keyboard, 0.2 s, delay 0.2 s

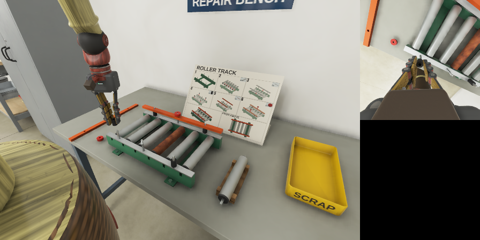R -266 342 580, 0 100 0, 100 0 -7, 18. Camera 498, -1 52 85, 100 3 0

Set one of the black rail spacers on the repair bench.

> a23 f1 w36 x5
